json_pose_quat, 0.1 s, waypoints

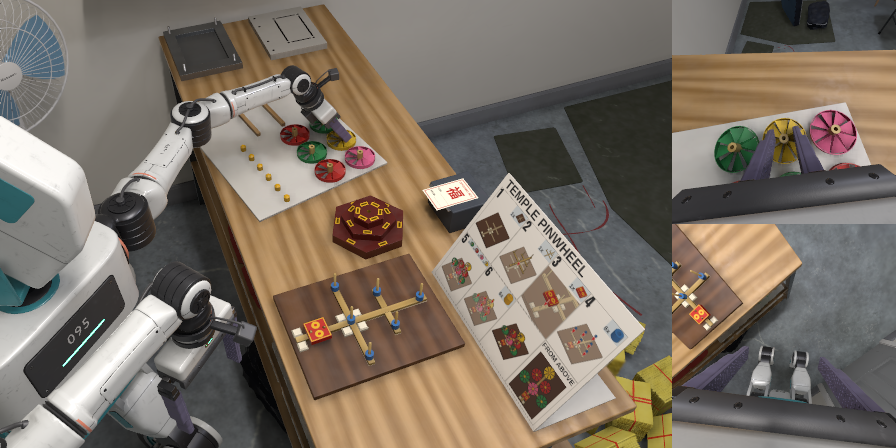R 372 32 236, 0 0 -100, 0 -100 0, 128. L 171 937 40, 29 44 -85, 84 -54 1, 33. Base. Camera 782 -337 1160, -31 62 -73, 90 44 0
{"right": {"position": [0.372, 0.032, 0.236], "rotation": [0.000, -1.000, 0.000, 0.000], "gripper": 0.128}, "left": {"position": [0.171, 0.937, 0.040], "rotation": [0.129, -0.843, -0.463, -0.241], "gripper": 0.033}, "base": [0.000, 0.000, 0.000]}

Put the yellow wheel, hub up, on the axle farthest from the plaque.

{"right": {"position": [0.371, 0.032, 0.236]}, "left": {"position": [0.171, 0.936, 0.040], "gripper": 0.000}}
